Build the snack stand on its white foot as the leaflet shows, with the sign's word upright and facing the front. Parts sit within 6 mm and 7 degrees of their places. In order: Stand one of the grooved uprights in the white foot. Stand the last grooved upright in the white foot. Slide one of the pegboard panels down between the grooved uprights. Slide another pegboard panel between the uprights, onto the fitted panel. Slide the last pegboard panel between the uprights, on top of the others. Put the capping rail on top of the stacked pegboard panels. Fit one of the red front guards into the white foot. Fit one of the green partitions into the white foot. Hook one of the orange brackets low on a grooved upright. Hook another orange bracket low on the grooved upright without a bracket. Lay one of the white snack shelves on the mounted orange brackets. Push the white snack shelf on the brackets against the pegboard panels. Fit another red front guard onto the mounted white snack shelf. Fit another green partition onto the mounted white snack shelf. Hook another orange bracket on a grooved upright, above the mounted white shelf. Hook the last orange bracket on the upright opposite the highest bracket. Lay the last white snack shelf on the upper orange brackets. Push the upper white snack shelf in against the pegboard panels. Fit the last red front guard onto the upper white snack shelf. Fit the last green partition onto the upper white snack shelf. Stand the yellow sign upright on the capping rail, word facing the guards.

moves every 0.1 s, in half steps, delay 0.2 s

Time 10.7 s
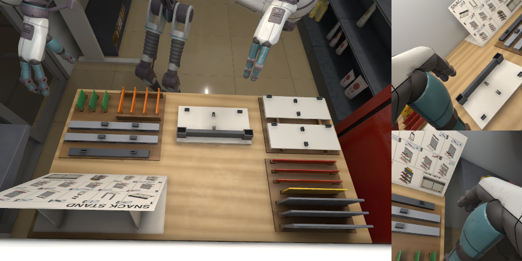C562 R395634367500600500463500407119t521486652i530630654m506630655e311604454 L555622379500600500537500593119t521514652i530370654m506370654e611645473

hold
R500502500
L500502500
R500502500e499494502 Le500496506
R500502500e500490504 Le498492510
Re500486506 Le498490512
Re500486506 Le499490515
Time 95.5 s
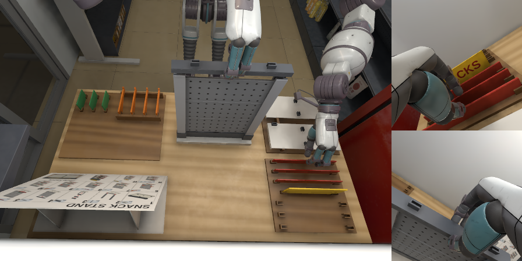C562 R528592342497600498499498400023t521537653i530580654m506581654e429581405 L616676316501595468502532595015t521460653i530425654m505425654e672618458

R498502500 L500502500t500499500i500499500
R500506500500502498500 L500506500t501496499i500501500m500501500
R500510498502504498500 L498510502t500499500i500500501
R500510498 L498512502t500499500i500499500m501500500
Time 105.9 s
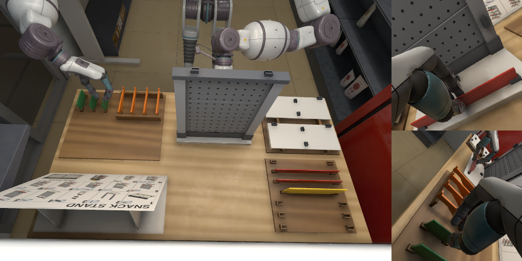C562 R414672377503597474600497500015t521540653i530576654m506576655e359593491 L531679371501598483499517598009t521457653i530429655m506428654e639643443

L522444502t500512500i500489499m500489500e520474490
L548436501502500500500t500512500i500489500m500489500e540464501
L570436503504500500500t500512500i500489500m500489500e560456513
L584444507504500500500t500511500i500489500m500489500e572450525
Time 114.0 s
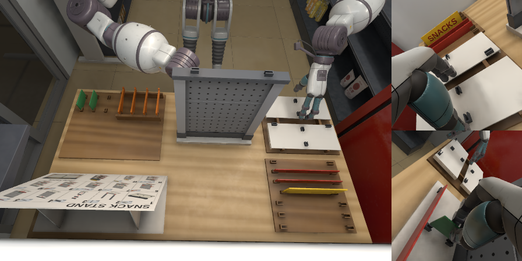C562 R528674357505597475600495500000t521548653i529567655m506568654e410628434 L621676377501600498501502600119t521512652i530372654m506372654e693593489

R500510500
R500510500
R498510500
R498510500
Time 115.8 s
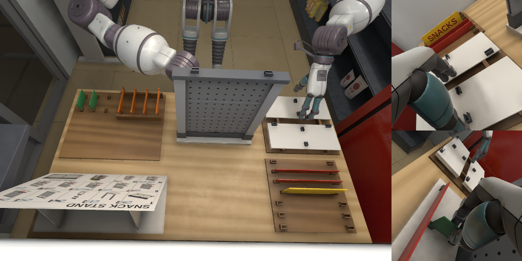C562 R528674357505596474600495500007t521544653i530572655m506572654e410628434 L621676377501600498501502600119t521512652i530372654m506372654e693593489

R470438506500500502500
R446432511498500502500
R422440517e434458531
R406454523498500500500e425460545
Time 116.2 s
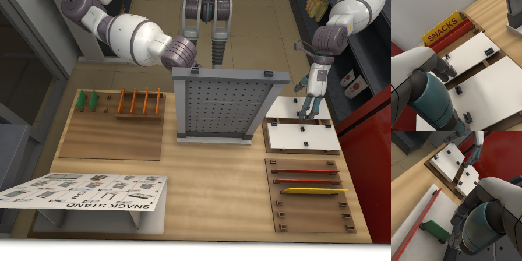C562 R520659359504596472600496500016t521540653i530577655m506576654e404622435 L622676377501600498501502600119t521512652i530372654m506372654e693593489

R398468524496502500500e421464557
R394484524496502500500
R394500522496500502500
R394516522496500502500
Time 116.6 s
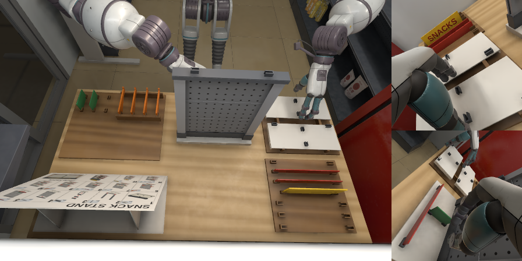C562 R498653364503595469600496499016t521540653i530577655m506576654e387614447 L621676377501600498501502600119t521512652i530372654m506372654e693593489

R398534524496502500500
R404548522496502500500
R420564519496500502500
R436570515
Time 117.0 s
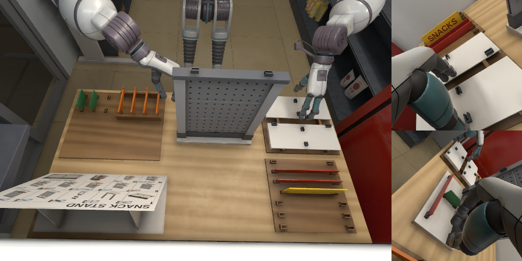C562 R477661369503594466600497498016t521540653i530577655m506576654e374610464 L621676377501600498501502600119t521512652i530372654m506372654e693593489

R464564509
R486548502500502500500e496504510
R498526500
hold
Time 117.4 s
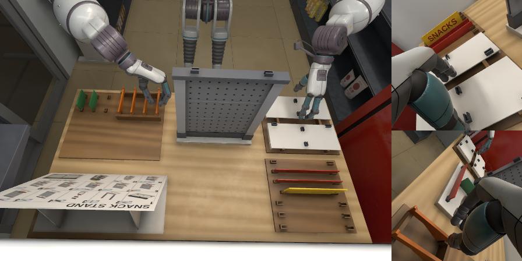C562 R470672370502594465600497498016t521540653i530577655m506576654e371611471 L621676377501600498501502600119t521512652i530372654m506372654e693593489

hold
hold
R500516502
R502532502
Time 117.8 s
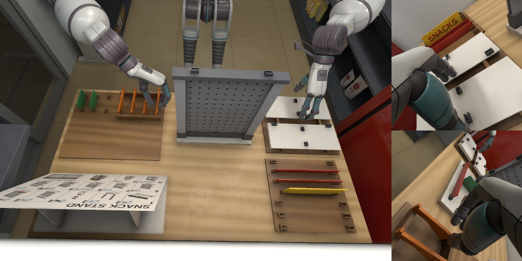C562 R470673370502594465600497498016t521540653i530577655m506576654e371611471 L621676377501600498501502600119t521512652i530372654m506372654e693593489

R502538502
R500530500
R500518500
hold
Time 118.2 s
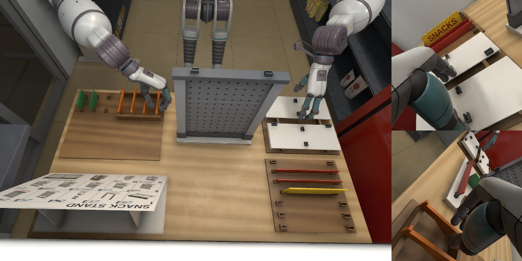C562 R470680370502594465600497498016t521540653i530577655m506576654e372613471 L621676377501600498501502600119t521512652i530372654m506372654e693593489

hold
hold
Rt500504500i500496500m500497500
Rt500506500i500494500m500495500
Ri500494500
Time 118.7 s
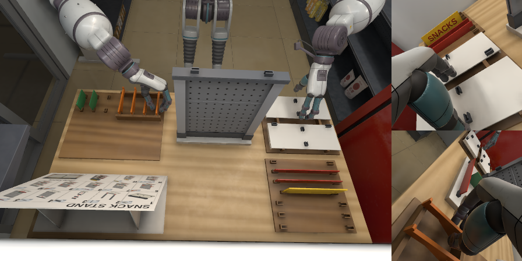C562 R470681370502594465600497498015t521540653i530576655m506576654e372614471 L621676377501600498501502600119t521512652i530372654m506372654e693593489

Rt500505500i500494500m500495500
Rt500505500i500494500m500495500
Rt500502500i500494500m500495500
Rt500503498i500496498m500499499
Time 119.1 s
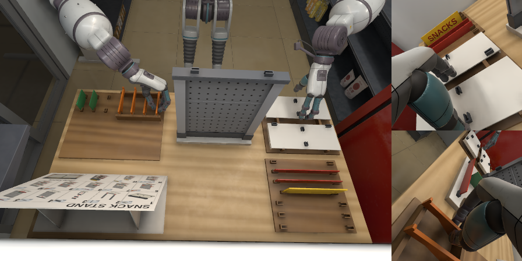C562 R470681370502594465600497498003t521546654i530569656m506569655e372614471 L621676377501600498501502600119t521512652i530372654m506372654e693593489

Rt501510496i500493497m500498498
Rt502517494i500491496m500497498
Rt502518494i500490496m500496498
R500490500m500495498
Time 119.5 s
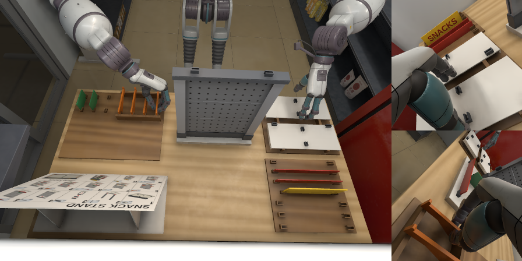C562 R470681370502594465600497498002t521546653i530567655m506569654e372614471 L621676377501600498501502600119t521512652i530372654m506372654e693593489

R500472500t502516495
R500456500
R500452502
R500464500
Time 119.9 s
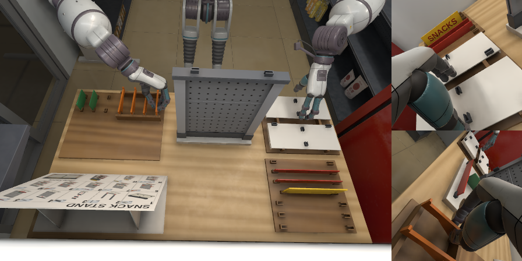C562 R470675370502594465600497498001t521547653i530568655m506569654e371612471 L621676377501600498501502600119t521512652i530372654m506372654e693593489

R500482500
hold
hold
hold
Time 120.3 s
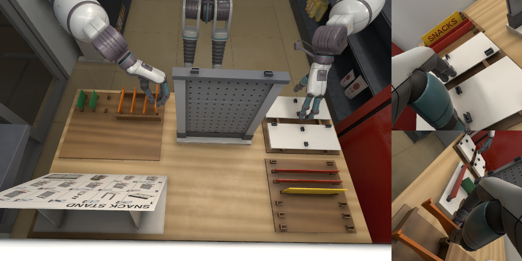C562 R470671370502594465600497498001t521547653i530568655m506569654e370610471 L621676377501600498501502600119t521512652i530372654m506372654e693593489

R504480498
R512456498
R532434495500498500500
R550426497
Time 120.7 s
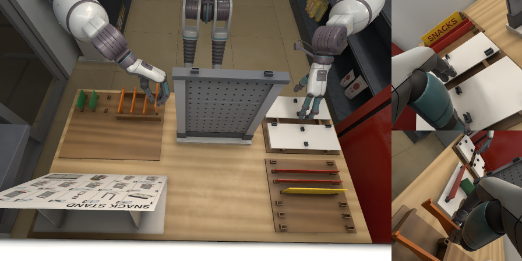C562 R472664370502594465600497498001t521547653i530568655m506569654e370609470 L621676377501600498501502600119t521512652i530372654m506372654e693593489

R570430505e521494456
R584442509e527500450
R596458508e539512441
R602472502502498498500
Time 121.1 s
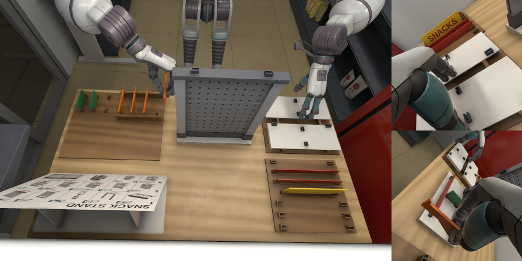C562 R485651371502594465600497499001t521547653i530568655m506569654e375608461 L621676377501600498501502600119t521512652i530372654m506372654e693593489

R604480494
R606486488
R606490486500498498500
R606492484
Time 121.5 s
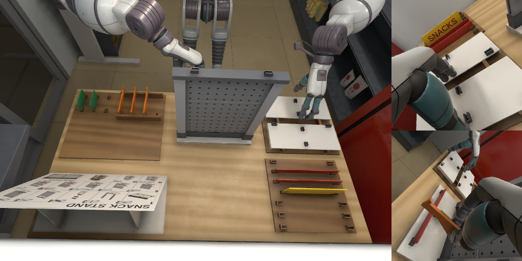C562 R510647370503594466600496500001t521547653i530568655m506569654e388614446 L621676377501600498501502600119t521512652i530372654m506372654e693593489

R606496480500498498500
R604496476
R604498474e583510439
R604500474500498498500
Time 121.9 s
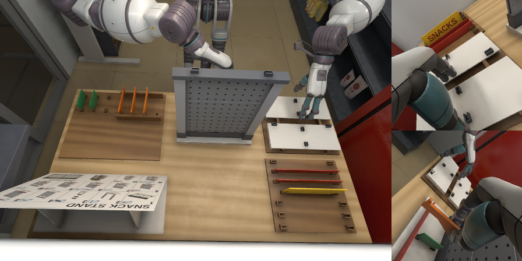C562 R530646366504594467600496501001t521547653i530568655m506569654e406619432 L621676377501600498501502600119t521512652i530372654m506372654e693593489

R602502470
R596504470
R578506473
R558512477
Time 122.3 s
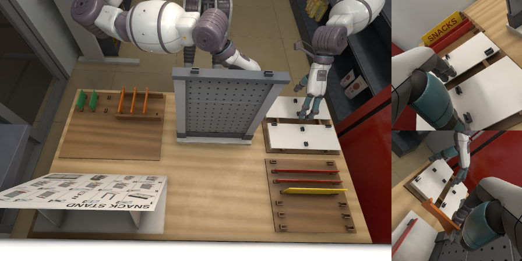C562 R555646359505594468600495502001t521547653i530568655m506569654e425620420 L621676377501600498501502600119t521512652i530372654m506372654e693593489

R530516480
R510516484
R500510492
R500504498
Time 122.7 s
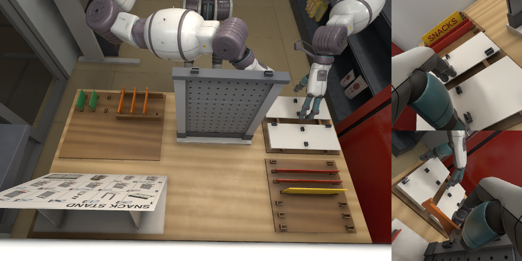C562 R561649355505594467600496502001t521547653i530568655m506569654e433621417 L621676377501600498501502600119t521512652i530372654m506372654e693593489

hold
hold
R500502498500502500500
R500504494500504500500
